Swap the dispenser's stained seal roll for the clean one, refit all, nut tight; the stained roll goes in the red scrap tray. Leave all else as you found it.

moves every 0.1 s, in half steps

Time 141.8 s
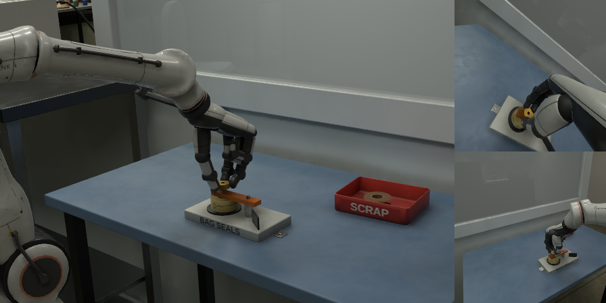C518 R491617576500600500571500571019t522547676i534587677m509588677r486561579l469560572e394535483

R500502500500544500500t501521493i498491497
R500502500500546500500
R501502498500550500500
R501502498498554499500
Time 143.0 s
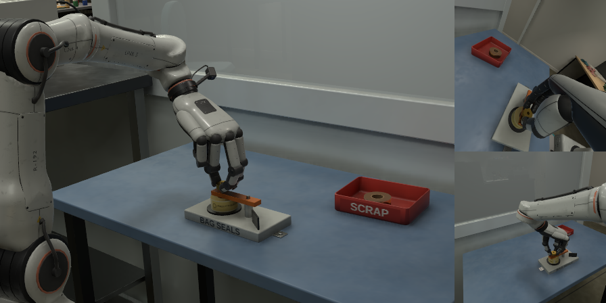C518 R491618576501600501559500420018t522547676i534586677m508586677r486561579l469560572e416533507

R502502496498606504500
R500500496498606504500
R500502496498606504500
R498502495499606502500
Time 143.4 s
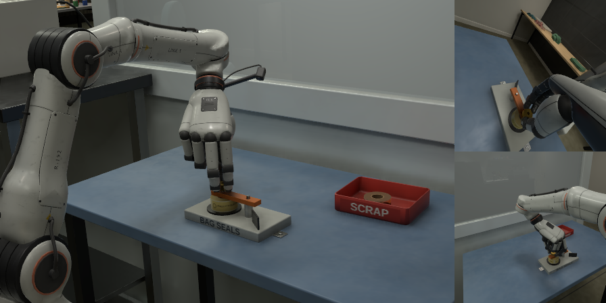C518 R492618576501600500484500401018t522546676i534586677m508586677r486561579l469560572e429540525

R498502495499598502500t499515495i499494498m500494497
R498502495501566503500t500505499i500499500m500498500
R497500496501530503500t501500500i500501500m500501500
R497500496501504503500t501500500i500502500m500502500
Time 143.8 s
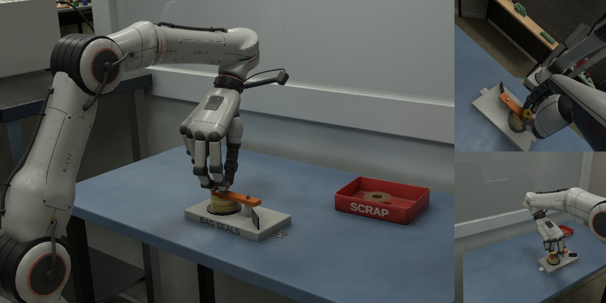C518 R492618576501600500446500416022t522544677i534587677m508586677r486561579l469560572e437543529

R499502497501480503500t501500500i500503500m500503500
R499500497500444500500t500499499i500503500m500503500
R496500498500414500500t500496499i500505500m500505500r500499502l500499502
R496496498498402499500t499495499m500505500r500498506l501497504
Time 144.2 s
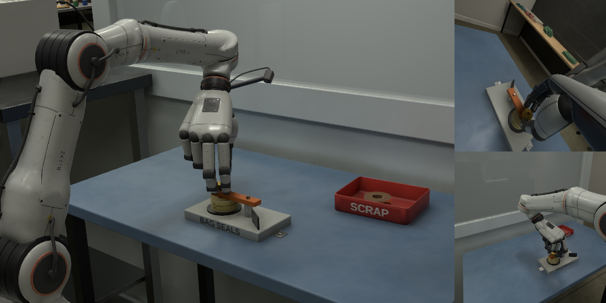C518 R491618576499600500481500402028t523541676i534590677m508590677r486561580l469559573e432541526

R499496497499398497500t499496500i500503501r500495507l501497508
R500496500501396498500t499499501i500502501r500498508l501499505
R498496499501398498500m501501501l500499503
R498496499501400498500r500501505l500500502
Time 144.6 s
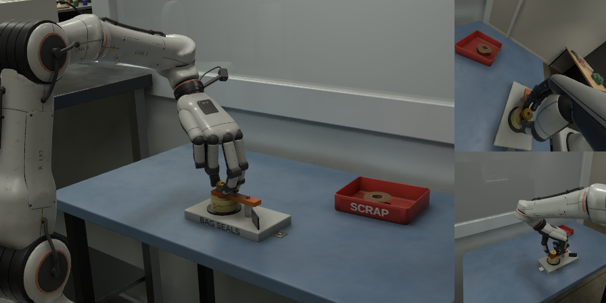C518 R492618576499600500563500422034t521538677i534593678m509594678r486558589l469556580e419534512

R498496499501398498500r500500503l500500502
R498496499501398498500r500500503l501500502
R497496496504402497500r500499502l501500502
R497496496504406497500l500500502
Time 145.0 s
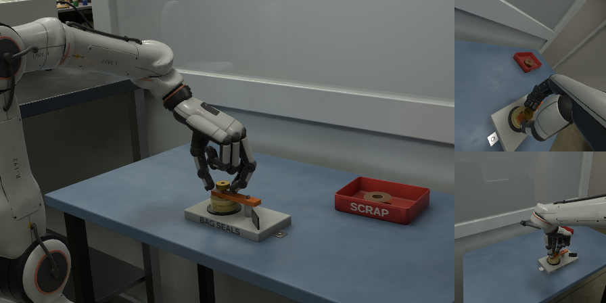C518 R491618576499600499599501487034t521538677i534594678m509594678r486557593l470556582e407532492

R499494497504412497500l500500502
R499496497503424499500l500499502
R499496497503436499500l501499501
R501496498504446497500
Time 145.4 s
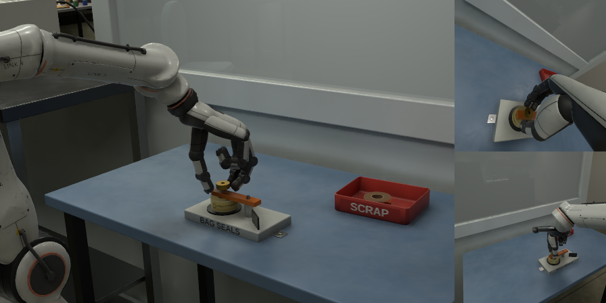C518 R491618576499600498593502536034t521538677i534594678m509594678r486557593l469556584e398534482

R501496498505450498500
R501498498504454500500
R503498499503456499500
R503498499503458499500
